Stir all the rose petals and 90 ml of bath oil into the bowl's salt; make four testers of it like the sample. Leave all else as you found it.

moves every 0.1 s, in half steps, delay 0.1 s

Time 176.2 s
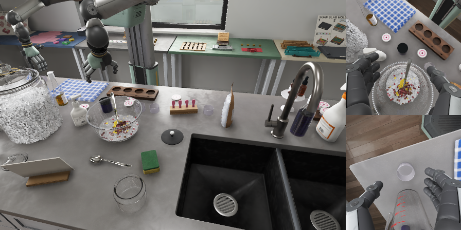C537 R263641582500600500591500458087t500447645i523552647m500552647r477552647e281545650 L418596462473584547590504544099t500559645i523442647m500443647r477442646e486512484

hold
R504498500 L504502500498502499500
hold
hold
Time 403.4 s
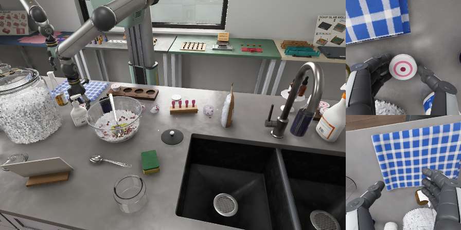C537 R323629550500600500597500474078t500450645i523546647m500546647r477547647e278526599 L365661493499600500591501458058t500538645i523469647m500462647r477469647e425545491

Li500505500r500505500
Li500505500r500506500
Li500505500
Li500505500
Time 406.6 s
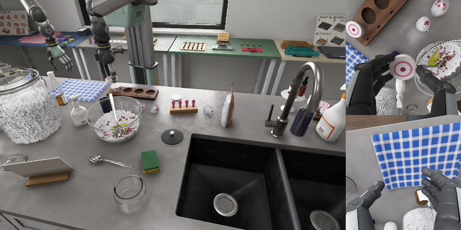C537 R323629550500600500597500474078t500450645i523546647m500546647r477547647e278526599 L424613487499600500551500414053t500535644i523474646m500464646r477472647e490511485

L608500489501528498500
L605508492499528497500e593520538
L600518491499528497500e587522542
L586536492501528498500e571532537
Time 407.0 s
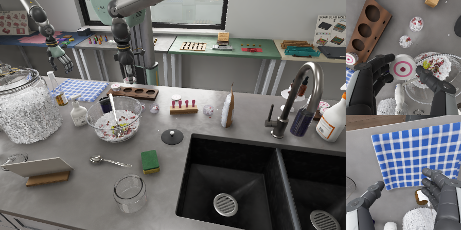C537 R324629550500600500597500474078t500450645i523546647m500546647r477547647e278526599 L446615485500600500532500405053t500535644i523474646m500464646r477472647e513515494

L576556493501526498500e556544531
L565570496500524500500e548558528
L555576497500522500500e537562524
L540560498500516500500e525544517
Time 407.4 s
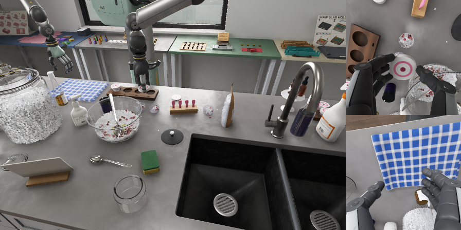C537 R324629549500600500597500474078t500450645i523546647m500546647r477547647e278526599 L461630483500600501514501401053t500535644i523474646m500464646r477472647e524527501

L528538500500510500500e515528511
L512518503498506499500
hold
hold
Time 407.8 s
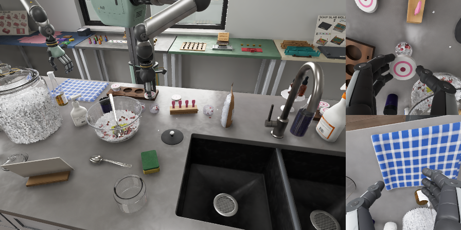C537 R324629549500600500597500474078t500450645i523546647m500546647r477547647e278526599 L465636483500600500509500400053t500535644i523474646m500464646r477472647e526531503

hold
hold
hold
L499498502
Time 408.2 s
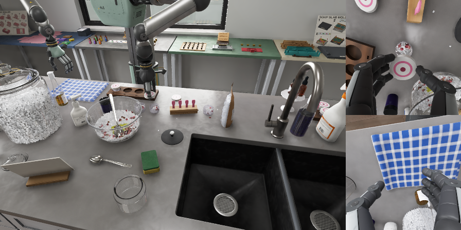C537 R324629549500600500597500474078t500450645i523546647m500546647r477547647e278526599 L465636483500600500509500400053t500535644i523474646m500464646r477472647e526531503

hold
L498496503
hold
L499498502
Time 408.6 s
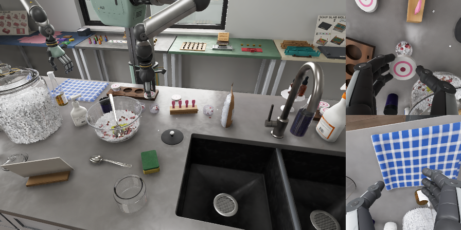C537 R324629549500600500597500474078t500450645i523546647m500546647r477547647e278526599 L465635483500600500509500400053t500535644i523474646m500464646r477472647e526531503

hold
hold
hold
hold
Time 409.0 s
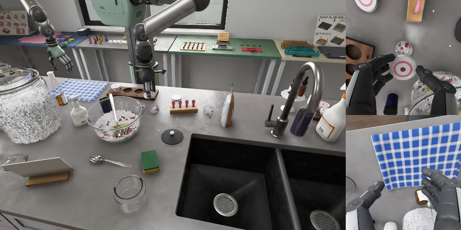C537 R324629549500600500597500474078t500450645i523546647m500546647r477547647e278526599 L465635483500600500509500400053t500535644i523474646m500464646r477472647e526531503

L505504503500500504500
L510514503500500507500
L515526506500500512500
L522538506499500518500
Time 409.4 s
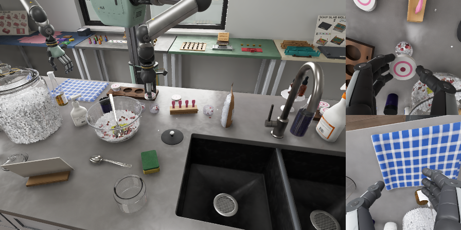C537 R323629549500600500597500474078t500450645i523546647m500546647r477547647e278526599 L466639483495600500509501400053t500535644i523474646m500464646r477472647e530532506

L526544506498500520500
L526546506498500520500
L516536505
L505528503500500504500
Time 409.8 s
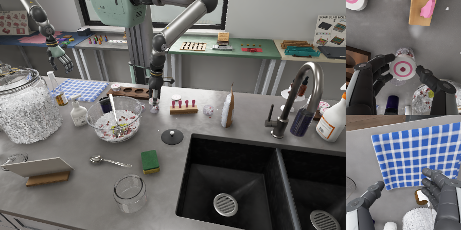C537 R324629550500600500597500474078t500450645i523546647m500546647r477547647e278526599 L471648483483599499509500400053t500535644i523474646m500464646r477472647e537536514

L495520501e492508493
L492512502e492508490
L491506504499500497500e487506486
L492502502499500495500
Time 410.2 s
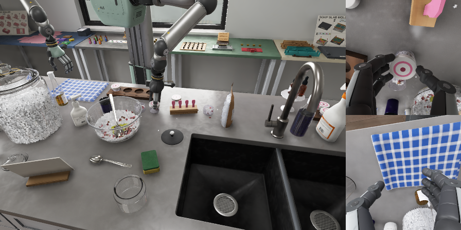C537 R323629549500600500597500474078t500450645i523546647m500546647r477547647e278526599 L470652483483599499509500400053t500535644i523474646m500464646r477472647e535537513

L492504502500500488500
L492504502501500482500
L493506500502500480500
L493510500501500482500
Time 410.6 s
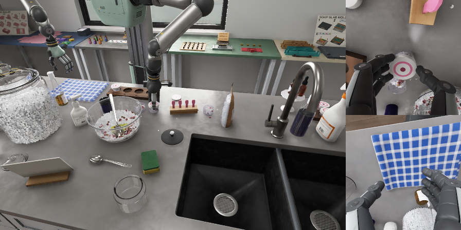C537 R324629549500600500597500474078t500450645i523546647m500546647r477547647e279526599 L469652483495600499509500400053t500535644i523474646m500464646r477472647e529538505

L495516501502500489500
L499524502
L501530503m500519496r500519495
L499530502
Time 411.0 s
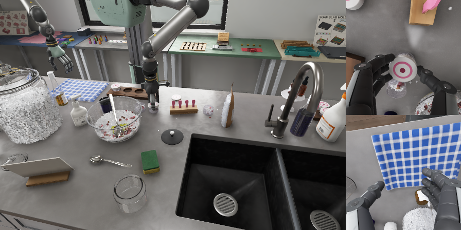C537 R324629550500600500597500474078t500450645i523546647m500546647r477547647e279526599 L469654483499600499509499400054t500535644i523474646m500464646r477472646e525538502

L499530502
L501524503m500517497
hold
hold
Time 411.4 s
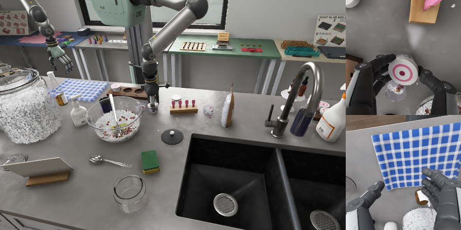C537 R323629550500600500597500474078t500450645i523546647m500546647r477547647e279526599 L468656483499600499509499400050t500533643i523476646m500465646r477473646e524539501

hold
hold
hold
hold
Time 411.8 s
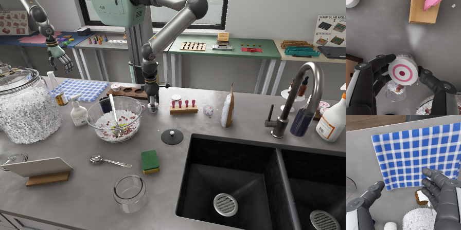C537 R323629550500600500597500474078t500450645i523546647m500546647r477547647e279526599 L468656483499600500509500400050t500533643i523476646m500465646r477473646e524539501

hold
hold
hold
hold
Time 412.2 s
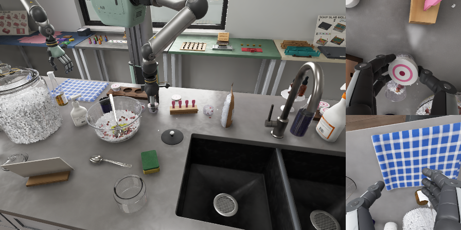C537 R323629550500600500597500474078t500450645i523546647m500546647r477547647e279526599 L468656483499600500509500400050t500533643i523476646m500465646r477473646e524539501

hold
hold
L501518503t500471491i500515496m500516497r500517496
L502512504t500486497i500507498m500508499r500508498
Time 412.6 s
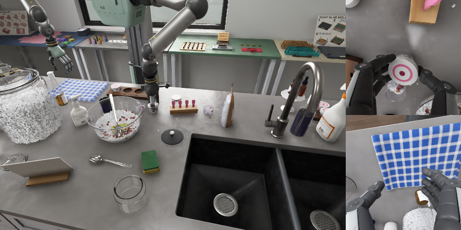C537 R323629550500600500597500474078t500450645i523546647m500546647r477547647e279526599 L468656483499600500509500400050t500533643i523476646m500465646r477473646e524539501

L502506504t500501500i500501500m500500501r500501500
L501502503i500499500m500499500r500499500
L501500503
L501498503t500499500i500499500m500499500r500499500
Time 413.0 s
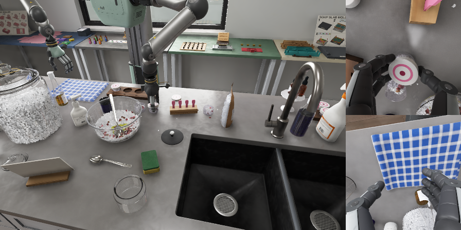C537 R323629549500600500597500474078t500450645i523546647m500546647r477547647e278526599 L468656483499600500509500400055t500536643i523475646m500464646r477471646e524539501

Lt500501500i500499500m500499500r500499500
Lt500505500i500494500m500495500r500494500
Lt500510501i500485500m500491500r500486500
Lt500513501i500480500m500489500r500483500
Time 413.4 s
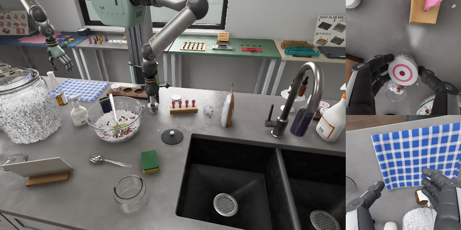C537 R324629550500600500597500474078t500450645i523546647m500546647r477547647e278526599 L469656483499600500509500400063t500540644i523469646m500459646r477466646e525539502

Lt500508501i500486500m500493500r500489500
L501490503t500503500i500493500m500498500
L501482503m500501500
L499486502m500502500
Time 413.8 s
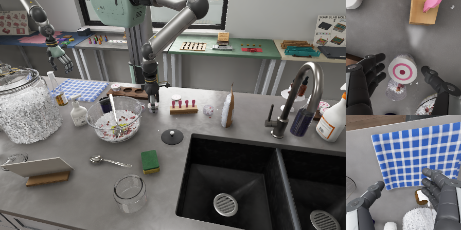C537 R324629549500600500597500474078t500450645i523546647m500546647r477547647e278526599 L469654483499600500509500400076t500547644i523455646m500453646r477455646e525538502

hold
hold
hold
hold
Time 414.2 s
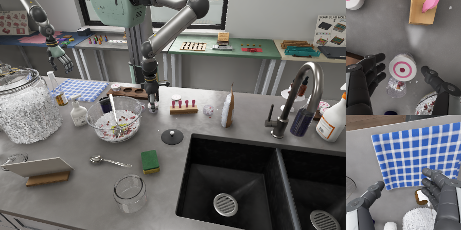C537 R324629549500600500597500474078t500450645i523546647m500546647r477547647e278526599 L469653483499600500509500400074t500547644i523455646m500455646r477455646e525538502

hold
hold
hold
hold
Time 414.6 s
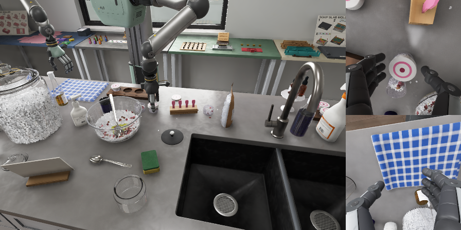C537 R324629549500600500597500474078t500450645i523546647m500546647r477547647e278526599 L469654483499600500509500400074t500547644i523455646m500455646r477455646e525538502

hold
hold
hold
hold
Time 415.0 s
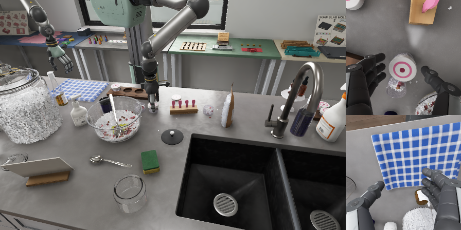C537 R324629549500600500597500474078t500450645i523546647m500546647r477547647e278526599 L469654483499600500509500400074t500547644i523455646m500455646r477455646e525538502

hold
hold
hold
hold
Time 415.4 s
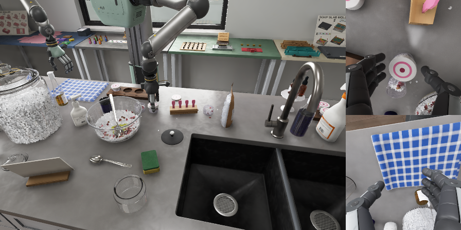C537 R324629549500600500597500474078t500450645i523546647m500546647r477547647e278526599 L469654483499600500509500400074t500547644i523455646m500455646r477455646e525538502

hold
hold
hold
hold
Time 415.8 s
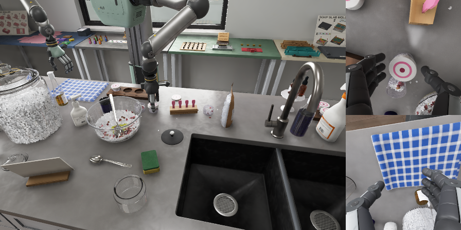C537 R324629549500600500597500474078t500450645i523546647m500546647r477547647e278526599 L469654483499600500509500400074t500547644i523455646m500455646r477455646e525538502

hold
hold
hold
L499500502500504500500t500499500i500501500m500501500r500501500
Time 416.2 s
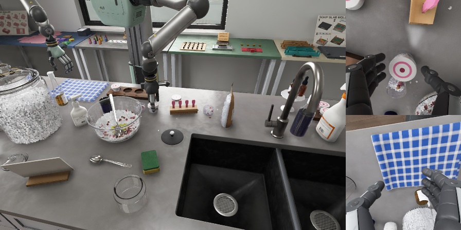C537 R324629549500600500597500474078t500450645i523546647m500546647r477547647e278526599 L469654483499600500509500400074t500547644i523455646m500455646r477455646e525538502

L498500499500508500500t500495500i500505500m500505500r500505500
L498500499500512500500t500494500r500506500
L497500498500516500500i500505500m500505500
L497500498500514500500t500495500i500505500m500505500r500505500
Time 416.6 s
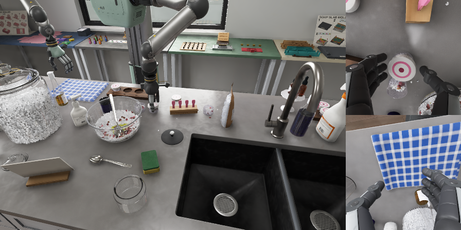C537 R324629549500600500597500474078t500450645i523546647m500546647r477547647e278526599 L468654482499600500500500400066t500542644i523460646m500459646r477460646e525538502

L497500498500510500500t500495500i500505500m500505500r500505500
Lt500495500i500505500m500505500r500505500
L501498503498502499500t500495500i500505500m500505500r500505500
Lt500500501i500505500m500500501r500505500
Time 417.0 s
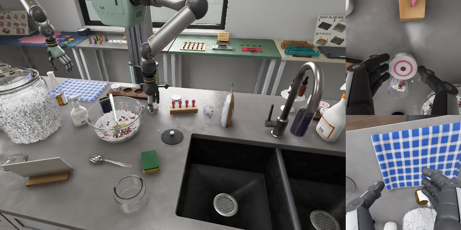C537 R324629549500600500597500474078t500450645i523546647m500546647r477547647e278526599 L468654482500600500495500400058t500538644i523465646m500463646r477465646e524539501

L501498503r500505500
Lt500501500i500504500r500504500
Li500504501r500505501
Li500504500m500501499r500504500
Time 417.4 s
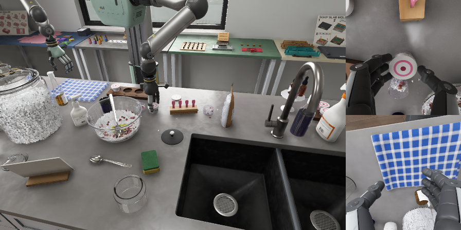C537 R324629549500600500597500474078t500450645i523546647m500546647r477547647e278526599 L468654482500600500495500400060t500539645i523470646m500462647r477470646e524539501

Li500504500r500505500
Li500505500r500506500
Li500499500r500502500
Lt500487499i500505499m500506500r500504499
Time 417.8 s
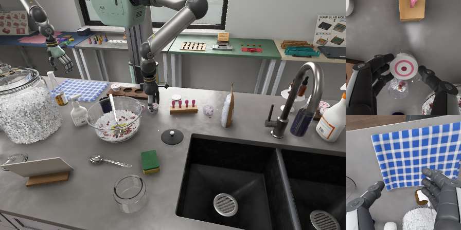C537 R324629549500600500597500474078t500450645i523546647m500546647r477547647e278526599 L468654482500600500495500400060t500540645i523472647m500463646r477474647e524539501

Lt500474494i500510497m500512498r500510497
Lt500466489i500517495m500517497r500516495
Lt500468490m500517497r500516495
Lt500468490i500519495m500519497r500518495
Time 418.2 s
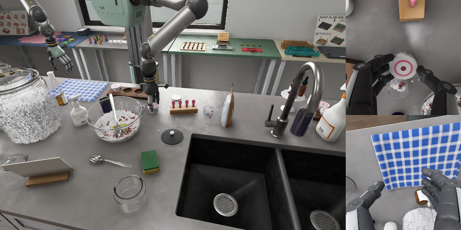C537 R324629549500600500597500474078t500450645i523546647m500546647r477547647e278526599 L468654482500600500495500400054t500536644i523472646m500464646r477475646e524539501

Lm500520496
hold
Lm500519496
hold
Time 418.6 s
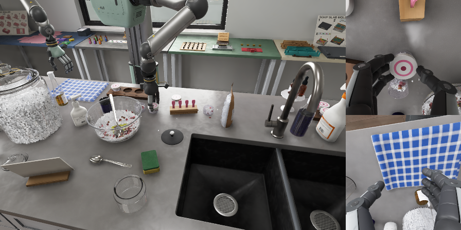C537 R324629549500600500597500474078t500450645i523546647m500546647r477547647e278526599 L468654482500600500495500400054t500536644i523473646m500465646r477475647e524538501

hold
hold
hold
hold
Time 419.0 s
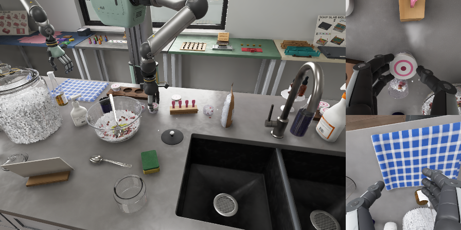C537 R324629549500600500597500474078t500450645i523546647m500546647r477547647e278526599 L468654482500600500495500400054t500536644i523473646m500465646r477475647e524538501

hold
hold
hold
hold
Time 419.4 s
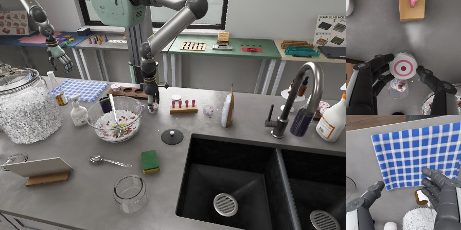C537 R324629549500600500597500474078t500450645i523546647m500546647r477547647e278526599 L468654482500600500495500400054t500536644i523473646m500465646r477475647e524538501

L501502503
L501504503
L501508503
L501514503
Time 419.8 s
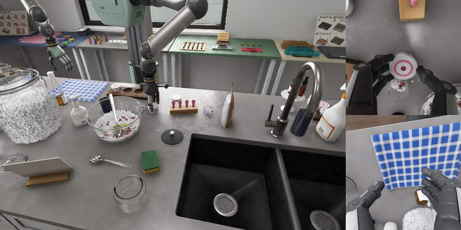C537 R323629550500600500597500474078t500450645i523546647m500546647r477547647e278526599 L468654482500600500495500400053t500536644i523473646m500465646r477475647e524539501

L501520503
L502526501
L501526503
L503526502
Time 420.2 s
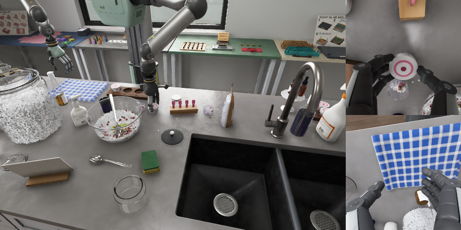C537 R323629550500600500597500474078t500450645i523546647m500546647r477547647e279526599 L467655482500600499495499400054t500536644i523473646m500465646r477476646e523539500

L503526502
hold
hold
hold
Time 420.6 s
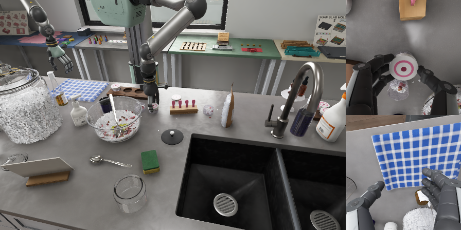C537 R323629550500600500597500474078t500450645i523546647m500546647r477547647e279526599 L467655482500600500495500400053t500536644i523473646m500465646r477476646e523539500

hold
hold
hold
hold
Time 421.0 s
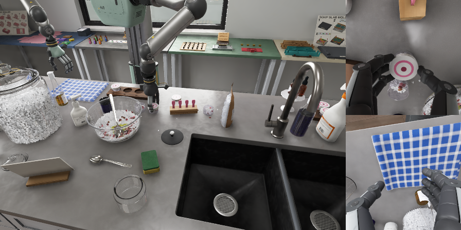C537 R323629550500600500597500474078t500450645i523546647m500546647r477547647e279526599 L467655482500600500495500400053t500536644i523473646m500465645r477477646e523539500

hold
L503516502
L503504502
L502484501
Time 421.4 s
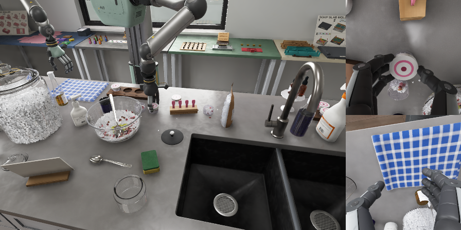C537 R323629550500600500597500474078t500450645i523546647m500546647r477547647e279526599 L467655482500600500495500400054t500536644i523473646m500465646r477476646e523539500

L502458501
L498434508
L487424518
L466434538500496500500e493478492
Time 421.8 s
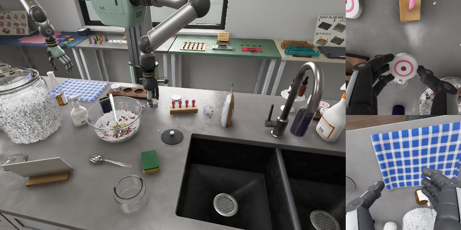C537 R324629549500600500597500474078t500450645i523546647m500546647r477547647e278526599 L466643483500600500495500400054t500536644i523473646m500465646r477476646e527536504

L446450557500492500500
L433462567500490500500
L430472573500490500500
L428482576500492500500
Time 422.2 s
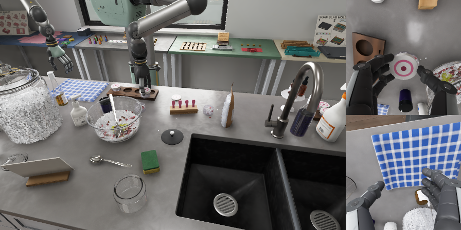C537 R323629549500600500597500474078t500450645i523546647m500546647r477547647e279526599 L453634497500600500502500400054t500536644i523473646m500465646r477476646e519534497

L427488578500492500500e408498439
L426494579500492500500e389502440
L424498578499492502500e376506446
L423500580501490503500e360496455
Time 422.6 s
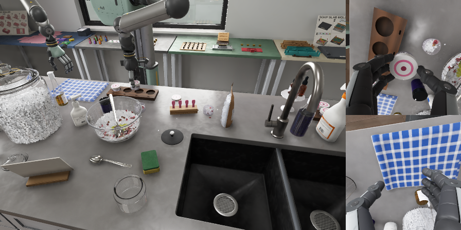C537 R324629549500600500597500474078t500450645i523546647m500546647r477547647e278526599 L436633514500600499507500400054t500536644i523473646m500465646r477476646e496534484

L427498578502490501500e352488464
L429498574502492501500e352492480
L435500571500492500500e354486496
L453498553500492500500e389486504
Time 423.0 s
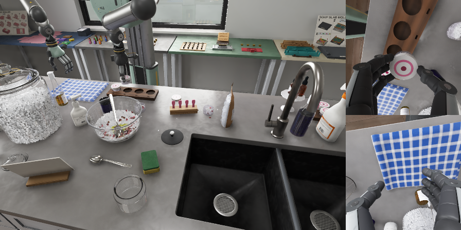C537 R323629550500600500597500474078t500450645i523546647m500546647r477547647e278525599 L421633530500600500514500401054t500536644i523473646m500465646r477476646e462532479

L471498534e437496505
L490500517502498501500e478504501
Le498496499
L504500500
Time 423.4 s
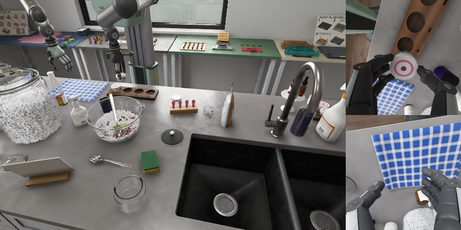C537 R323629550500600500597500474078t500450645i523546647m500546647r477547647e278526599 L416633534500600500516500401054t500536644i523473646m500465646r477476646e453531480

hold
hold
hold
hold
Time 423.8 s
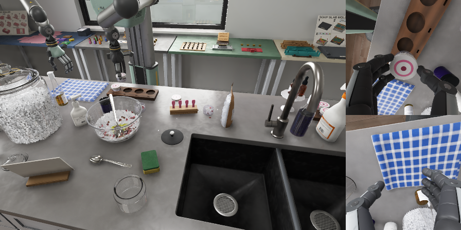C537 R323629550500600500597500474078t500450645i523546647m500546647r477547647e278526599 L416633534500600500516500401054t500536644i523473646m500465646r477476646e453531480

hold
hold
L506506501499500497500
L509516501501500494500
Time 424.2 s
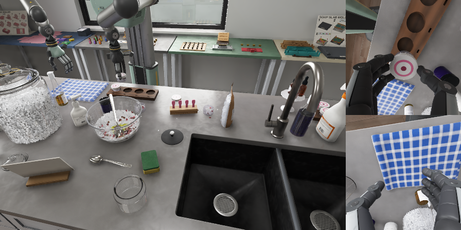C537 R323629550500600500597500474078t500450645i523546647m500546647r477547647e278526599 L417633534501600500516500401054t500536644i523473646m500465646r477476646e453531480

L513532501502500489500
L518546501502500485500
L521552500501500482500
L518548501502500485500
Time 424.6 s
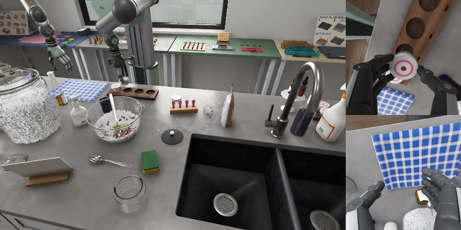C537 R323629550500600500597500474078t500450645i523546647m500546647r477547647e278526599 L419641534510600502516500401054t500536644i523473646m500465646r477476646e451536481

L512540503501500491500
L503530502
L497518501
L495508501501500503500
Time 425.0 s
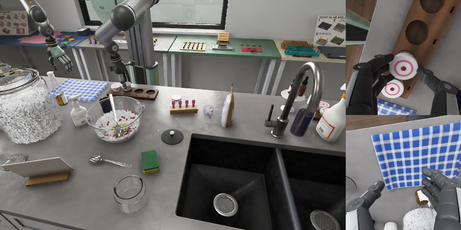C537 R323629550500600500597500474078t500450645i523546647m500546647r477547647e278526599 L421650534515599502516500401054t500536644i523473646m500465646r477476646e447544482

L497504501499500509500
L503506502498500515500
L505512503497500517500
L508516502499500513500
